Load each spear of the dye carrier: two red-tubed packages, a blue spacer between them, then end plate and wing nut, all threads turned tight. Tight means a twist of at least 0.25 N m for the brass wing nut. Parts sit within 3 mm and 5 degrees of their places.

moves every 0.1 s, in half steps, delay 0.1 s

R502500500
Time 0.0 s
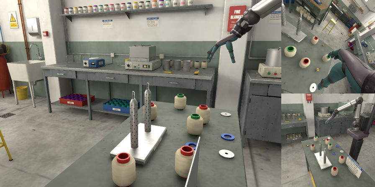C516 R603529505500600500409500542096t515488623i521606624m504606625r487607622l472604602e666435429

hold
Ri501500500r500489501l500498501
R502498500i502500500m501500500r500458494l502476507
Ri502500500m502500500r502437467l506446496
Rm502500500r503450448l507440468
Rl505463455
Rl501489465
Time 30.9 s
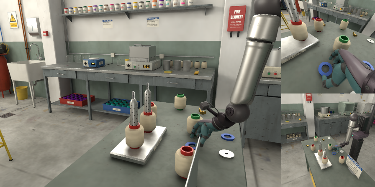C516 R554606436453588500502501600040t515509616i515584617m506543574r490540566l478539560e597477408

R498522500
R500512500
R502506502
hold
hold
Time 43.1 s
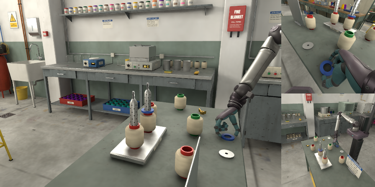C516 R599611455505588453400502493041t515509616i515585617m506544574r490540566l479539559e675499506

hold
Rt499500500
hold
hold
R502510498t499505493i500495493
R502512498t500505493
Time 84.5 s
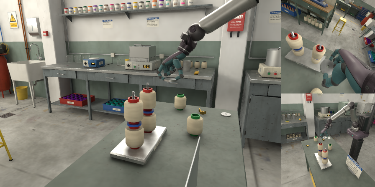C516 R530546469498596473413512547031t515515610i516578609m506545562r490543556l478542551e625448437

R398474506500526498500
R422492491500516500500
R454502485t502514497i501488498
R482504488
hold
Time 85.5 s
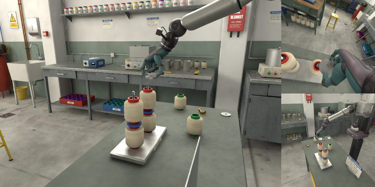C516 R511543469495596473421513560030t517516610i516577610m506545562r490543556l478542551e611458430

R479508472
R479510470500500502500
R486512478
R492514486
R498512494500500502500
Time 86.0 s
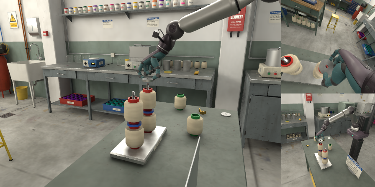C516 R507545464494596473421512561030t517516610i516577610m506545562r490543556l478542551e609460428

R500510498
R502508502
R502506504t500513496
R504504502
R506504498
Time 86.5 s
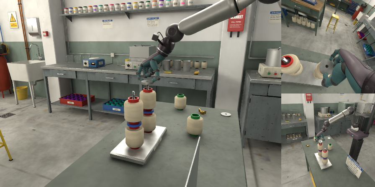C516 R506547463493596473421512561030t517516610i516577610m506545562r490543556l478542551e608461428

R506506498
R504510500
R502514502
R502518502
R502520502
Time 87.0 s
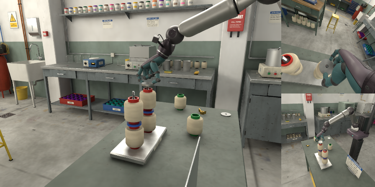C516 R507549463493596473421512561030t517516610i516577610m506545562r490543556l478542551e607461428

R504518502
R504514502
R504510500
hold
hold
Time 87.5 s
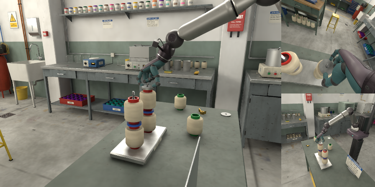C516 R506554463493596473421512561030t517516610i516577610m506545562r490543556l478542551e606463429

R502498502
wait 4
Rt499510498i501491498
R502496502t500503499i501497499
R504480504t500499502i500501502
R508462510t500497505i500502505
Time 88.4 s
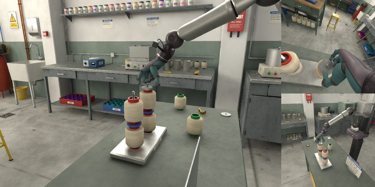C516 R506554463493596473421512561030t516516610i516577610m506545562r490543556l478542551e606463429

R516438516t499498505i499502505e520480494
R526430522500502500500t500497502i500503503m500499504r500499502l500499501
R551436531500506500500t500498500i500503501m500498507r500498506l501498505
R575450541500510500500t500498500m500499509r500499504l500499504
R603472552502520502500t499498500i500502500r500497504l500499503
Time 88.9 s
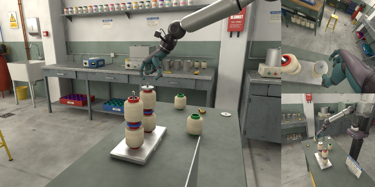C516 R509544466493596473422511561035t516513615i515581616m506544565r490543557l478541551e611458428

R619492556502530502500m500501504r500498504l501498503
R627512556502538502500m500501503
R629524552502544500500m500500502l501499502
R629532550502546500500r500500502l500500501
R629536548502548500500l500500501
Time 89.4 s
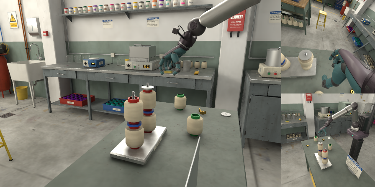C516 R531541476487596476434510575038t515510615i515583616m506544574r490539564l479538557e624448425

R627540548504548500500r500501501
R627544546504548500500r500501501l500501501
R625546546504546500500
R625550544504546500500l500501501
R623552544504548500500
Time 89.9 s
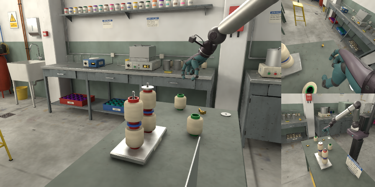C516 R559550488479596485467508594038t515510615i515583616m506543574r490540566l479539559e629445418

R623554542504548500500
R621556540502548500500
R621558540502546498500
R621560540502548498500
R619562540504548498500
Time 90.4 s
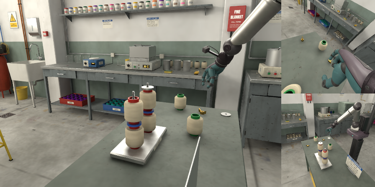C516 R585562497475597495501506600038t515510615i515583616m506543574r490540566l478539560e624448415

R619566540504548498500
R617568540504548498500
R615570540502548498500
R611574540502546498500
R607578540502544498500
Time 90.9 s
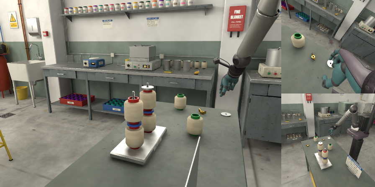C516 R609576505476597506536503593038t515510615i515583616m506543574r490540566l479539560e613456422

R601582542502542498500
R587586544502534498500
R571588543502524498500
R545576535500514498500
R520560526500508500500
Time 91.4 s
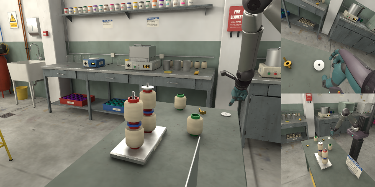C516 R628592514480597513559502580038t515510615i515583616m506543574r490540566l479539560e604469444

R504534514
hold
hold
hold
R492510508t500502497i500498497
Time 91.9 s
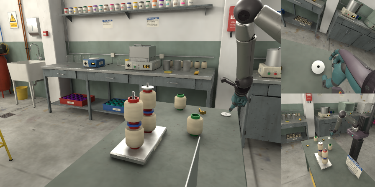C516 R631602518480597514563502577038t515510615i515583616m506543574r490540566l479539560e602475452

R484520514t500503500i500497500
R476532520500498500500t500501497i500499497
R474538522t500502500i500498500
R478540518t500499499i500501500
R484538512t500499499i500501499
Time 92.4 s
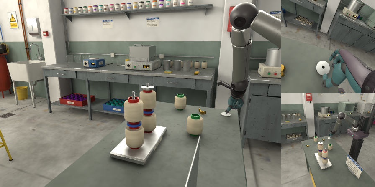C516 R628606521481597514563501578034t515513612i515581613m506543574r490540566l479539560e599481453

R492532506
R498524502t500500499
hold
hold
R502502500
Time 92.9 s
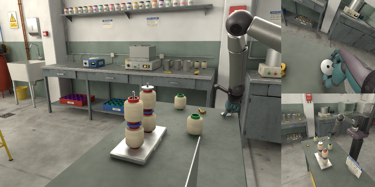C516 R626613523480597514563501578035t515512611i516581612m506543574r490540566l479539560e597487455

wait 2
R502504500t501505496i501495496
R502506500
R502506500t500499500i500498498
R502504500t499503502i500496501m500500499r500500499l500500499
Rt499508501i500490500m500500497r500500497l501500497
Rt500514500i502486498
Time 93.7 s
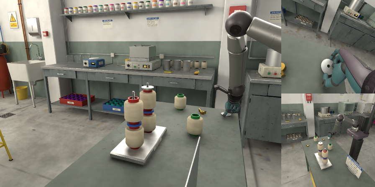C516 R626613523480597514563501578032t516514609i516579609m506543574r490540566l478539559e597488456

Rt500514499m500500497r500500497l501501497
Rt500514497i502487496m500500497r500500497
Rm500500497l500500498
Rm500500497r500500497l500500498
hold
Ri502488496m500500497r500500497l500501498
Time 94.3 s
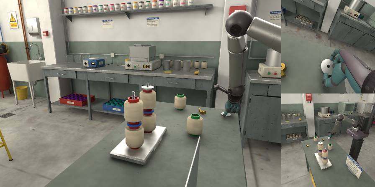C516 R626614523480597514563502578030t516515609i516577609m506544569r490540561l479540555e597488456

hold
R502498498m500500497r499501498l500501498
R502494498
R502490500
R502478500m500501499r500501499l500501499
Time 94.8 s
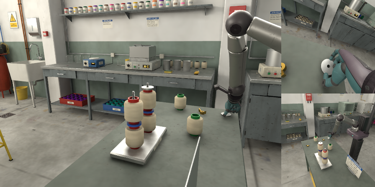C516 R626613523480597514563502578030t516516609i516578609m506544564r490541557l478541552e597487456

R502462498
R492440492500498500500
R474420480500496500500r500502499
R449410465500488502500
R431410451500482502500
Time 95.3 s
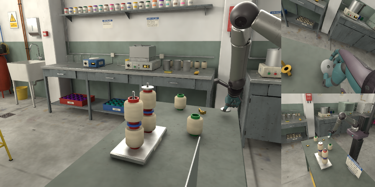C516 R623603521480597513561502579030t515516610i516577609m506545563r490543556l478542551e598480450

R419416444500472502500
R411422440498466500500
R407428436498460500500
R405430436496458502500
R405434434496456502500
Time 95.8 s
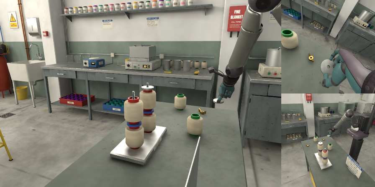C516 R605586509477597508542503591030t515516610i516577609m506545563r490543556l478542551e601468426

R405436436496456502500
R403438434498456500500
R401438434498456502500
R401440432498456502500
R401442434496456502500
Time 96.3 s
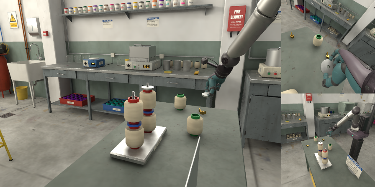C516 R586574496476597499515505599030t515516610i516577609m506545563r490543556l478542551e612458411

R401442434496456500500t502514497i501489498
R399442434496456500500
R399444434496456500500
R399446434496456500500
R397448434496456500500
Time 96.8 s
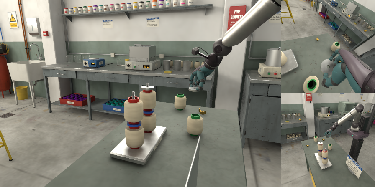C516 R562561480478597488479507598030t516516610i516577609m506545563r490543556l478542551e621452406

R397448434498456500500
R395450432498456500500
R395450432496456500500
R395452432496456500500
R395454434496458500500
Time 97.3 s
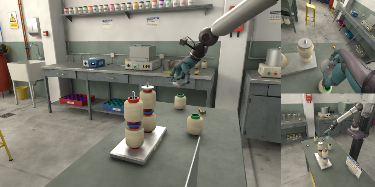C516 R541551466484597481452509587030t516516610i516577609m506545563r490543556l478542551e623450409

R393458434498458500500
R391462432498456500500
R391466430496458500500
R391470428496462500500
R395480428498468500500
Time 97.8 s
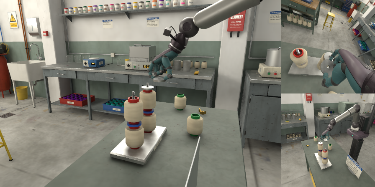C516 R518543452492597475427511567030t516516610i516577609m506545563r490543556l478542551e617453414

R403492426498476500500
R421502433498484500500
R443508447
R467508467
R486504482
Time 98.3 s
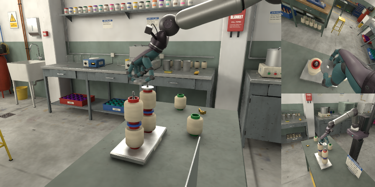C516 R497542436497596473417513554030t516516610i516577609m506545563r490543556l478542551e606463415

R498500494
hold
hold
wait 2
R496502490
R488506480498500502500
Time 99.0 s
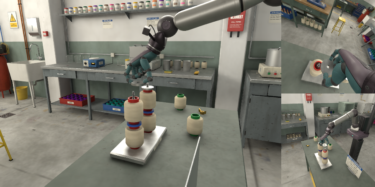C516 R496542435497596472417513554030t516516610i516577609m506545563r490543556l478542551e604465414

R481510468498500504500
R479510468
R484512474498500504500
R490514484
R496514492
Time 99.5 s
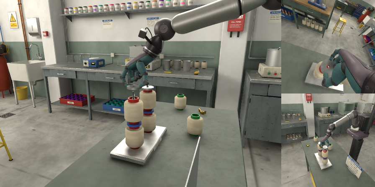C516 R492545429495596472417512554030t516516610i516577609m506545563r490543556l478542551e602468412

R500510498
R502506502
R502504502
R504504502
R506504498
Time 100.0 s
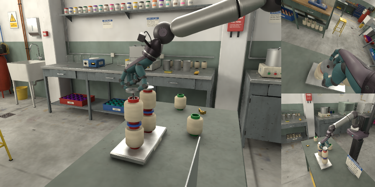C516 R491548428495596471416512554030t516516610i516577609m506545563r490543556l478542551e601469412

R506506500
R504508500
R502514502
R504518502e492512492
R504520502
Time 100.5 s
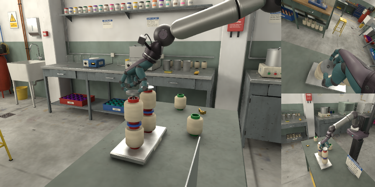C516 R491550428495596471416512554030t516516610i516577609m506545563r490543556l478542551e601470412

R504518502
R504514502
R502510502
Rt501513496i501489498
hold
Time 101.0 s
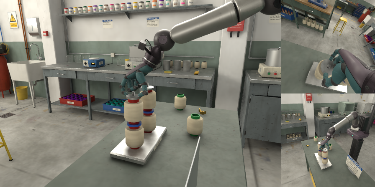C516 R491554428495596471416512554030t516516610i516577610m506545563r490543556l478542551e600471411

R504498502
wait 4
Rt500510497i501491498
R504496502t500503499i500497500
R504486504t500499502i500501502
R508470508t499498505i500502505
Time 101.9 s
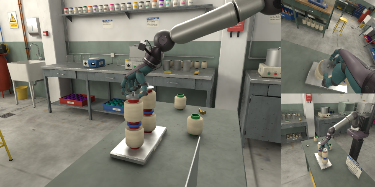C516 R491554428495596471416511554030t516516610i516577610m506545563r490543556l478542551e600471411

R510452512i500502505
R512438516t501499502i500502503m500500501
R510428512t501498501i500502501m500499505r500499502l500500503
R506426508t500497500i500503500m500498507r500498506l500499504
R504434502m500499507r500498504l501497506
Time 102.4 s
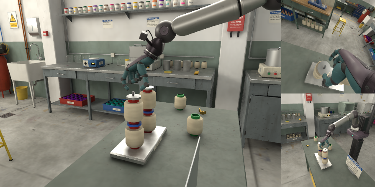C516 R492546430495596471416512554034t516514614i515581615m506544564r490543556l478542551e602467412

R502450500t499498500m500500506r500498506l500498503
R502470500r500499505l500500502
Rt500499500l500500502
Rr500500502
Rr500500501
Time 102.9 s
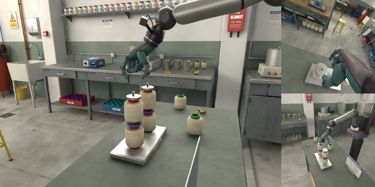C516 R492535430495596471416512554038t515510614i515583615m506543573r490540565l478540557e604465412

Rm500500501l501500501
hold
B503502500
Rl500499501 B513507500
B527514500
B541520500
B550525500
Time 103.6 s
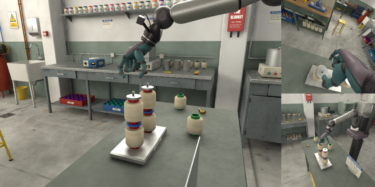C516 R488535430494596471416511554038t515510614i515583615m506543574r490540566l479539560e599465412

B554527500
B552526500
B546523500
B536518499
B522511499
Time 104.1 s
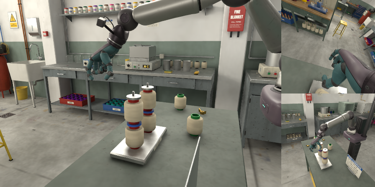C516 R457536429495596471416512554038t515510614i515583615m506543574r490540566l479539560e570465411

hold
hold
hold
hold
hold
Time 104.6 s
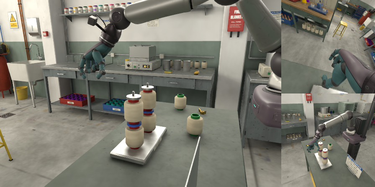C516 R452535429494596471416511554038t515510614i515583615m506543574r490540566l479539560e564464411

hold
hold
hold
hold
hold
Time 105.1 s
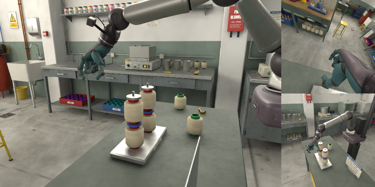C516 R452535429495596471417512554038t515510614i515583615m506543574r490540566l479539560e564465411

Ri500501501
Rt500497503i500505504m500500506
Rt502490508i503512509m499507526
Rt500483509i504515509m499532545
Rt498483505i507515504m500556541
Rt500490501i504506500m501549522
Rt500495499i504504499m501530504
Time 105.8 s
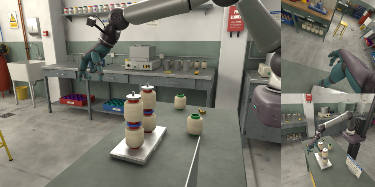C516 R451535429495596471417512554080t515493624i520602625m505573621r490540566l479539560e564465411

Rm501514499
Rm500507500
Rm500504500
R506498506t500513501i500491501m500490500
R514502522t500517501i500488501m500488500
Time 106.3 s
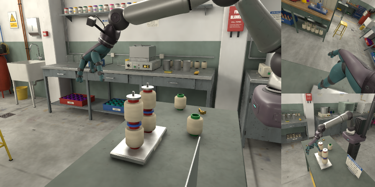C516 R451535429495596471417512554096t515488623i524606624m506606625r490540566l479539560e564465411

R525506546502498500500t500515501i500487500m500488500
R539516575504492498500t500513500i500489500m500488500
R550524597508486496500t500514500i500488500m500488500
R556534611512476496500t500514500i500488500m500488500
R556540615516470496500t500510500i500488500m500488500
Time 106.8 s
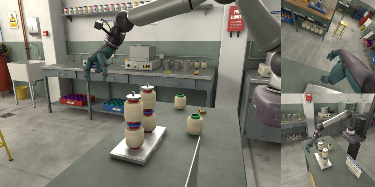C516 R457538440497596473415511551060t515511624i524586625m506586625r490540566l479539560e565462417

R558542617520464494500t500502500i500495500m500490500
R558544615522462494500t500502500i500495500m500495500
R558544615524462496500t499500500i500499500m500500499
R558546615524462498500t500507499i500495499m500498499r500500499l500500499
R558546617524462500500t500500499i500499500m500499500r500500501l501500500
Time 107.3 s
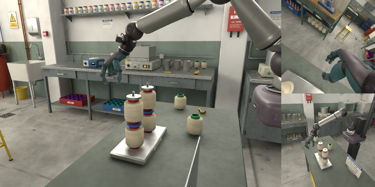C516 R467546462505599485406510532040t515520624i524575625m506574625r490540566l479539560e568461432

R558548617522460500500t501506499i500497500m500496500r500500499l500500499e516512582
R558548615522460502500t500499500i500501500m500501500r500500501l500500501
R558548615522460504500t500505500i500498500m500499500r500500499l500500499
R558548615524460506500t500497501i500501500m500501501r500500501l500500501
R558548615524460506500
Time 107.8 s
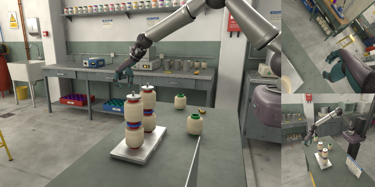C516 R480558490507600506400507503033t515524624i524572625m506572625r490540566l479539559e572463450

R560552613522460508500i500501500
R560554613522460508500
R560556613522460510500
R560556613522460512500
R560558611520460512500
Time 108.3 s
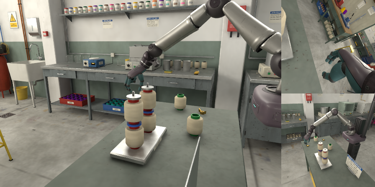C516 R492569515498597523403504475036t515522624i524573625m506573626r490540566l478539560e582469472

R562562609518460514500
R562568605518462514500
R560576599516464514500e554594579
R558582587514472512500e541596565
R549582567510480508500e531588549
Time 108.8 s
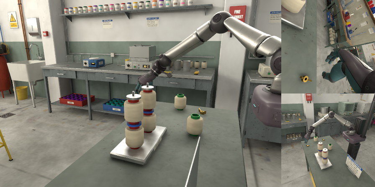C516 R504583538481592533414501449036t515522624i524573625m506573626r490540566l478539560e595486493

R537572541506488504500
R522554520502494502500
R510530504
hold
hold
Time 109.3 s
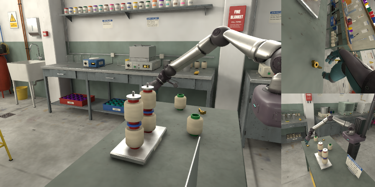C516 R511597548474590535420500441036t515522624i524573625m506573626r490540566l478539560e600500501

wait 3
R502498496
R500498496
hold
hold
R504516492
R508534486
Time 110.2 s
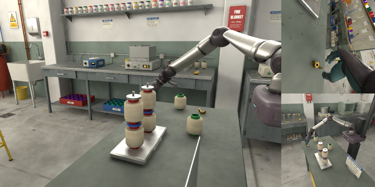C516 R511597548474590535419500441036t515522624i524573625m506573626r490540566l478539560e600500501

R510548482
R510548484502500502500
R508542488
R504530492
R504518496
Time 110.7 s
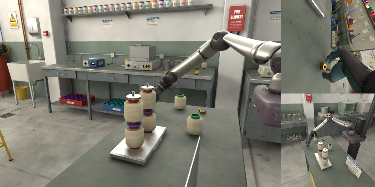C516 R513607545474590536419500441036t515522624i524573625m506573626r490540566l478539560e601505502

R502508498
hold
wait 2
Rt500506500i500496500m500494500
hold
Ri500496500m500494500
